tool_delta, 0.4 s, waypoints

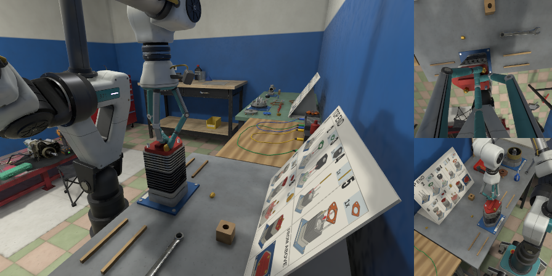R -106 208 487, 1 100 0, -88 1 -47, 16, tips 0 -7 196, -22 1 186, -5 -14 193. Camera 392, -1 36 93, 100 2 0

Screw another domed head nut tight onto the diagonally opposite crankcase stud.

R501506501499500509493t500496504i530506513m494516507
